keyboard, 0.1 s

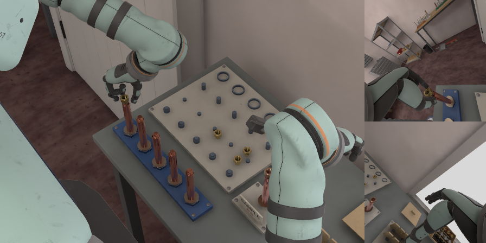R 190 730 488, 0 100 0, 80 0 60, 81, tips 13 -10 103, 18 89 104, 3 90 105. L -159 881 779, 0 100 0, 98 0 -18, 14, tips 13 -21 104, 13 -58 106, 6 -37 55. Base. Camera 998, -3 78 63, 100 4 0

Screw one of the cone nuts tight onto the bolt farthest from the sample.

L> q11 z2 middle 0 0 1
